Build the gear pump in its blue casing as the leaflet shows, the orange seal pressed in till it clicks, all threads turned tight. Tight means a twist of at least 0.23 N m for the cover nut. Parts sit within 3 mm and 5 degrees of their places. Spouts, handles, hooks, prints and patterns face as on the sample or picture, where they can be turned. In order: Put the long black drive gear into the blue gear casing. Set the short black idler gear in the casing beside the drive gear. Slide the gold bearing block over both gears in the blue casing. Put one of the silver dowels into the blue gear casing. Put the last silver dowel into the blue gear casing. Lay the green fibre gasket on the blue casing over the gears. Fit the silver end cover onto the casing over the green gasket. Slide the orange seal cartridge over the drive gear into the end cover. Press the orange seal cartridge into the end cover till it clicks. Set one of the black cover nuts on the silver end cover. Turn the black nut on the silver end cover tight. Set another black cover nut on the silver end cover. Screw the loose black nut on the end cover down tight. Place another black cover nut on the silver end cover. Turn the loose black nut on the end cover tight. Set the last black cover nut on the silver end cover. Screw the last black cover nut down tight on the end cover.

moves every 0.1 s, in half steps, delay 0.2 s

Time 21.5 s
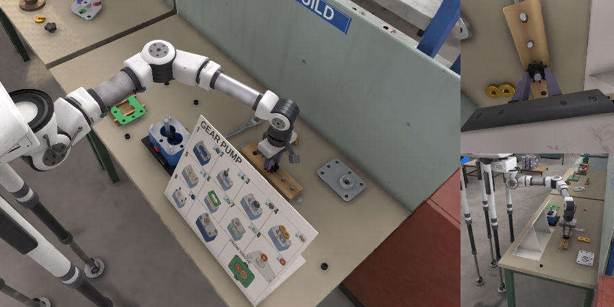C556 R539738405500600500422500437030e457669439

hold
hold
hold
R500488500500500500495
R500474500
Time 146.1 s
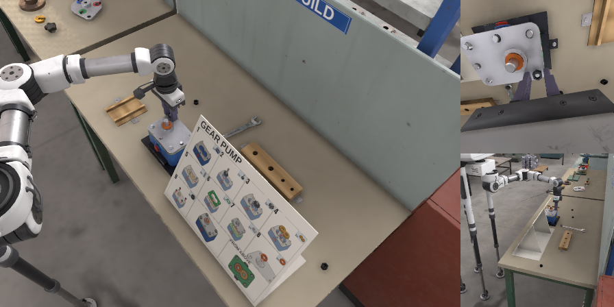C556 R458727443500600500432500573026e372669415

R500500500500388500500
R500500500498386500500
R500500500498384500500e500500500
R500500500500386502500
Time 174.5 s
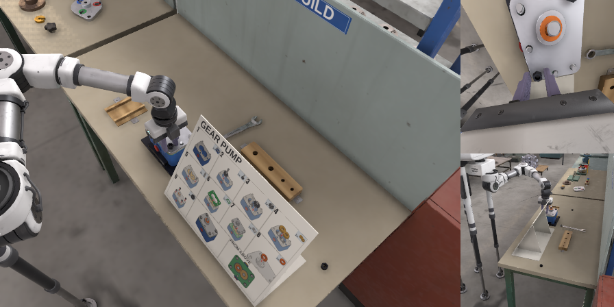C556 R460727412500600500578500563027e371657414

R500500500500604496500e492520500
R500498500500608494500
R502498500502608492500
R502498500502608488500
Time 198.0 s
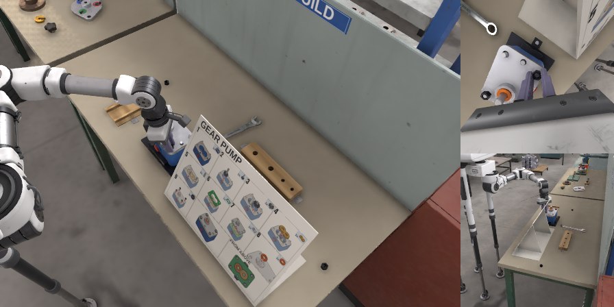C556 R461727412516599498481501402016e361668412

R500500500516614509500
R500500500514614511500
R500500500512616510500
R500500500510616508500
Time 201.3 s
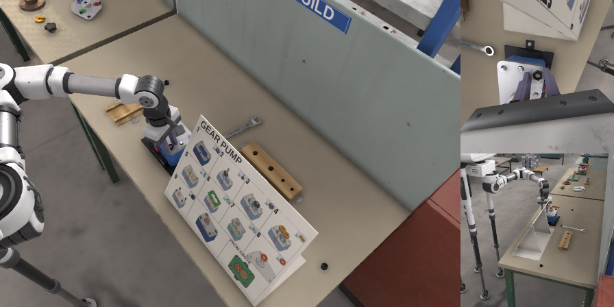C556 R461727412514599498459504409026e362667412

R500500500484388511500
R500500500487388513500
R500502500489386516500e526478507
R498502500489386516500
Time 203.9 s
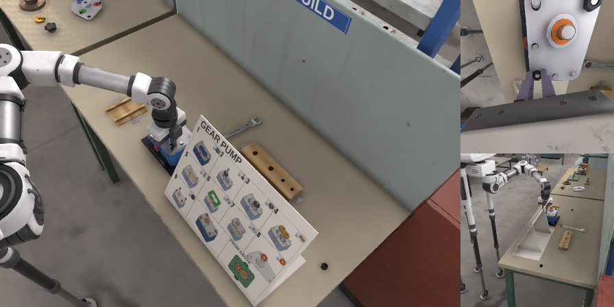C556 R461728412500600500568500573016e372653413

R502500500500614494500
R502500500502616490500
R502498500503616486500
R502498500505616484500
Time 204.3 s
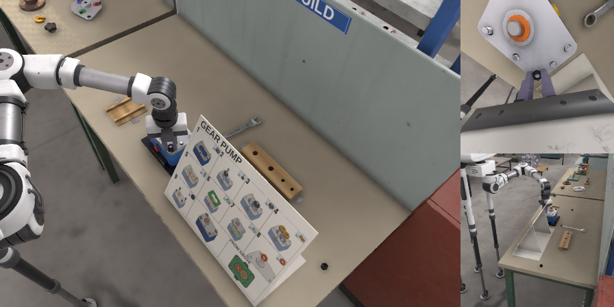C556 R461728412500600500600500504016e371657413

R502496500507614482500
R502496500509614482500
R502496500511614480500
R502498500513616483500
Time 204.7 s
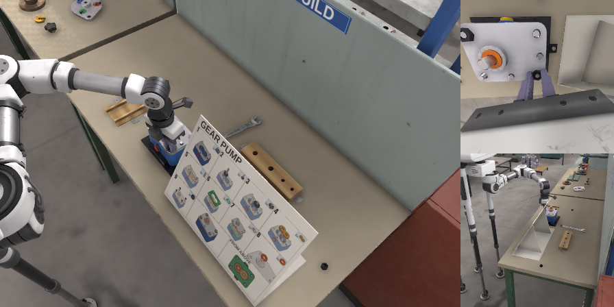C556 R461728412508600500571494430017e366662413

R502498500514616489500
R502498500516614497500
R502498500518614503500
R502498500518614507500
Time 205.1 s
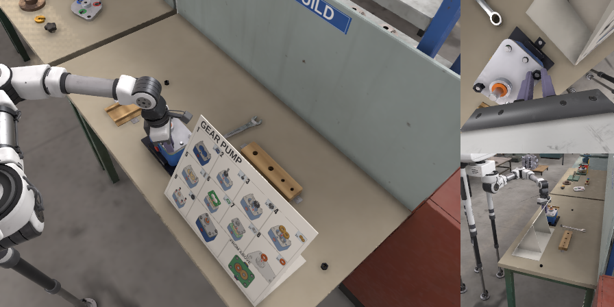C556 R461728412516599498498499400016e361667412

R500500500518614509500
R500500500516616511500
R500502500512616510500
R500502500510616510500
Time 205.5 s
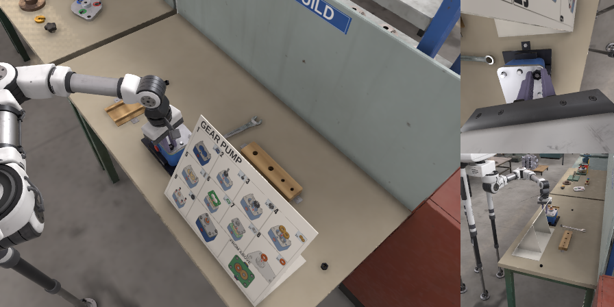C556 R461727412510599498427506432016e364667413

R502502500506616506500
R502502500504614506500
R502502500502602502500
R502502500502588500500
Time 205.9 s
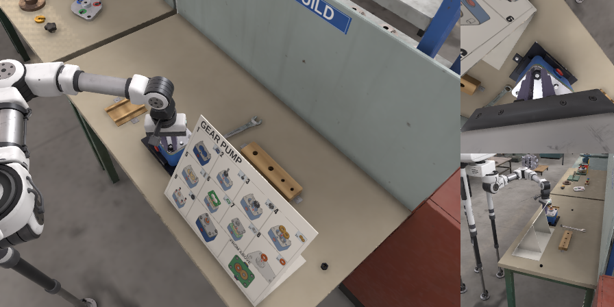C556 R461728412502600500400502497016e369666414

R502502500500568500500
R500502500500550500500
R500502500500528500500
hold
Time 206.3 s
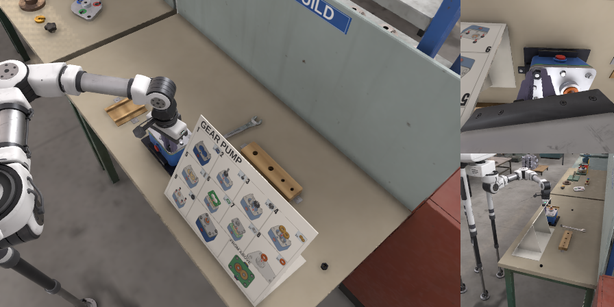C556 R461728412500600500422500562017e371667415

hold
R500502498500504500510
hold
hold
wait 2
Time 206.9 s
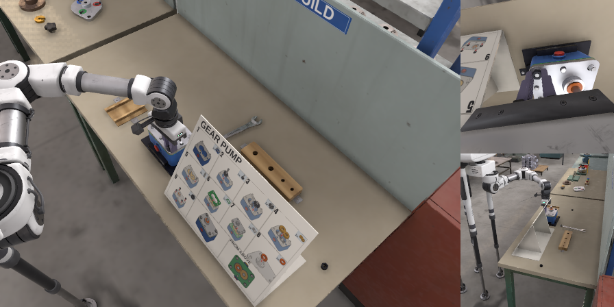C556 R461728412500600500429500571018e371667415

hold
R500500502500494500500
R500500502500454500500e498502500
R500500500500412500500
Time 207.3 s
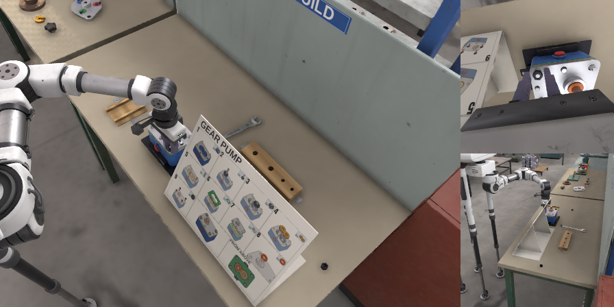C556 R461728412500600500430500572028e371667415

R500500498498388498500
R500500500498384496500
R500498500496384494500e482506497
R500498500494384490500
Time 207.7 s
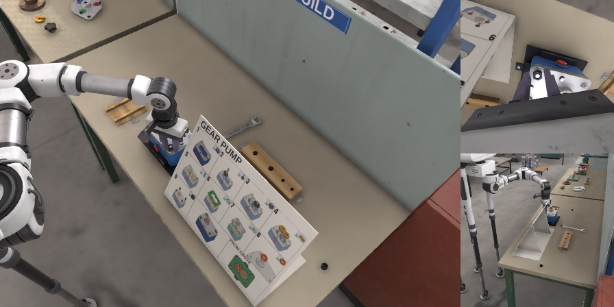C556 R461728412501600500404501529028e370666414

R500498500491384488500
R500500500488384490500
R502498500484384489500
R502498500484384489500
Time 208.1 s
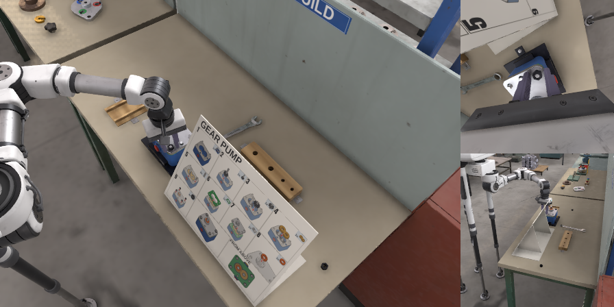C556 R461728412508600499414506450028e366668414

R500498500482384493500
R500500500482392497500
R500500500488430500500
R500500500494472500500
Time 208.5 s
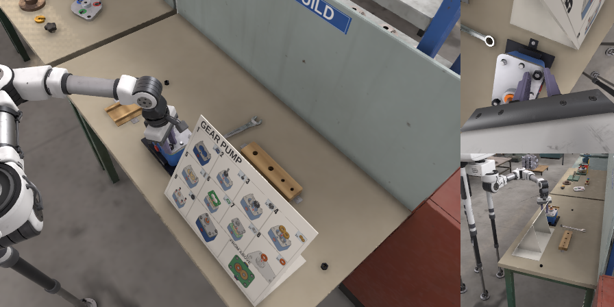C556 R461727412516599499478502403028e361668412

hold
hold
R500490500
R498476500
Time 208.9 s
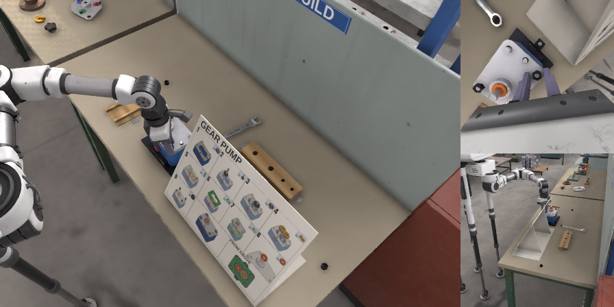C556 R461727412517598498509496400028e361668412

R498466502
R494464502
R478468509502500500500
R457476520502498498500
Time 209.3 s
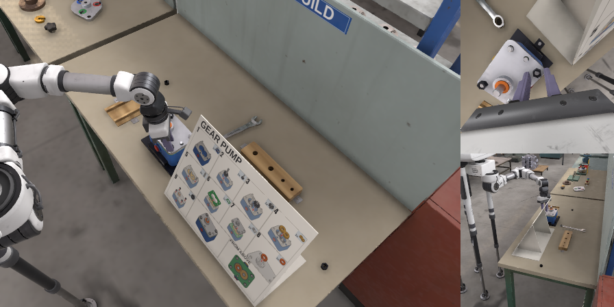C556 R461723412517598498508496400028e360666412

R436482537502494494500
R426488553502488488500
R427492571503482482500
R437496583505476476500
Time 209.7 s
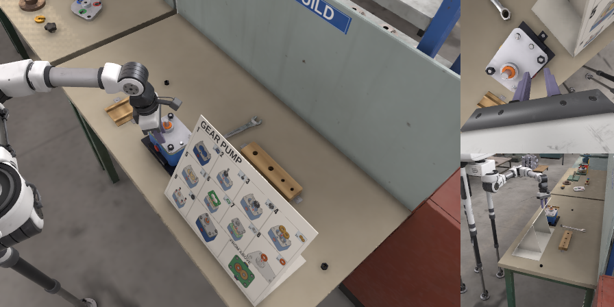C556 R453718416519598499510498401028e352664408

R448500594507474474500
R460502602509474474500
R472506607509476474500
R481508611509474474500
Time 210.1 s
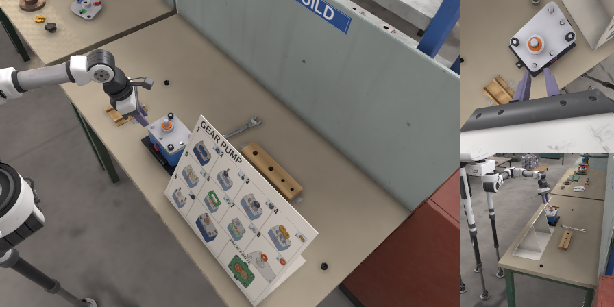C556 R441717429531595505523498403028e335671398

R491510614511474476500
R499512614513474477500
R507516612515474477500
R513518613515474477500
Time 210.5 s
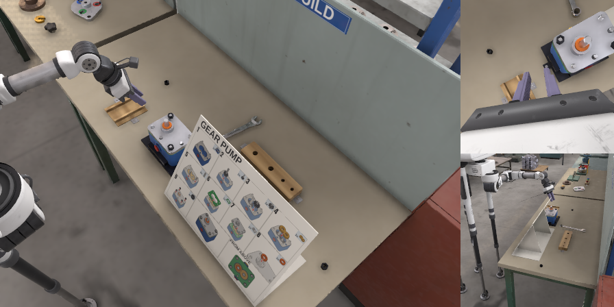C556 R435718454547586520541498409028e332680394

R521520613515474477500
R525524611517476477500
R528532605517478481500
R528540599515482485500
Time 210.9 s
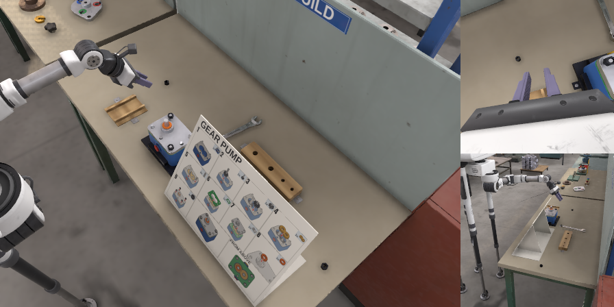C556 R436722477555575537557499418028e337688397

R529550581510488490500
R524554559
R517546533
R509534514
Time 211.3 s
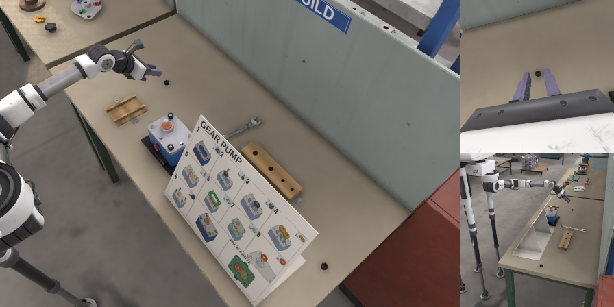C556 R441730497557565550566499425028e346697402

R504518504
hold
hold
hold
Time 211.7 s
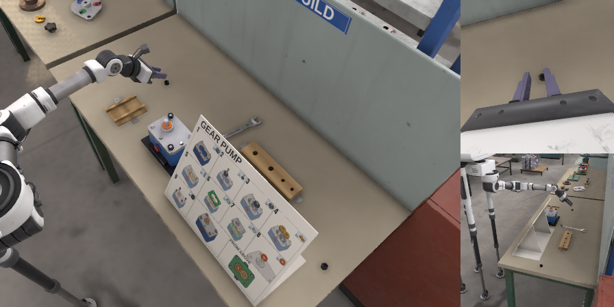C556 R443738502557564551567500425028e351700403

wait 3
R510510502500500500504
R518522507
R520538507
R512546504
R506542502
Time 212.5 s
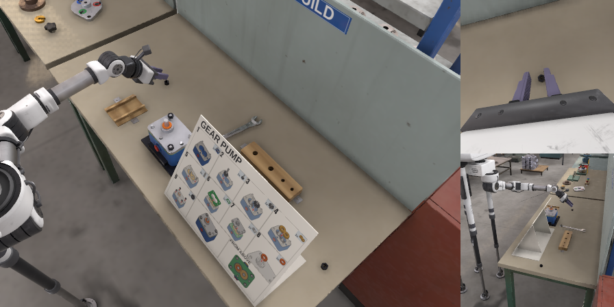C556 R445739502557564551566500425028e353701404

R502528502
R500514500
hold
R500500500
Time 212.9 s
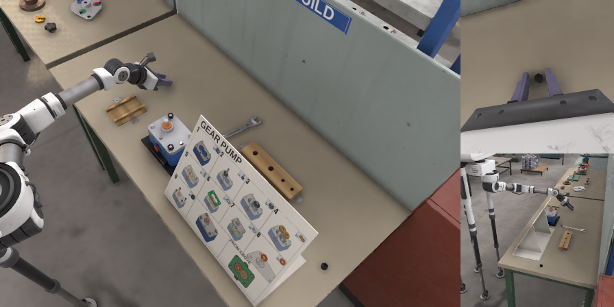C556 R447748503557564551567500425032e356704404

hold
R500500500500500500480
hold
hold
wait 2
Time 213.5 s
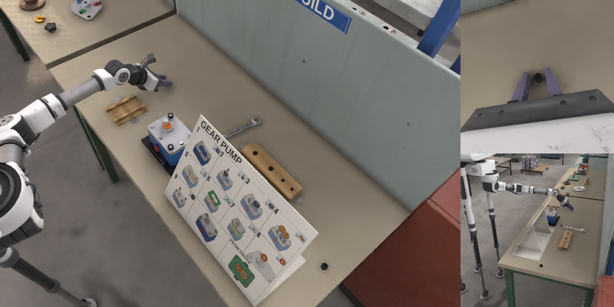C556 R447748503557564551567500425024e356705404

hold
R500500500500500500495
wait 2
R500488500
R500474498
R496454490
R491440476
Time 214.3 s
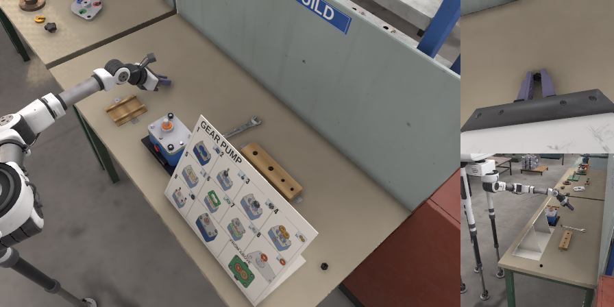C556 R447748503557564551567500425016e356704404

R484434451
R479436429
R478448413
R476456405
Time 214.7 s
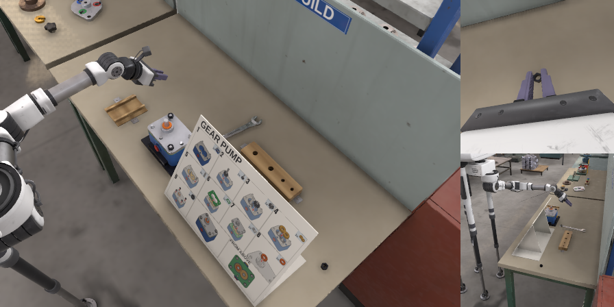C556 R445735496557564551567500426016e350700402

R478466401
R480472397498502500500
R484478395498504500500
R486482395
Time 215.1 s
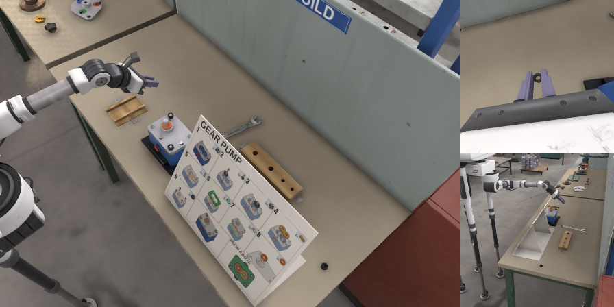C556 R440726477557564552567500426016e336698394

R492484394500504500500
R496486392500506500500
R500490392
R504492394498504500500
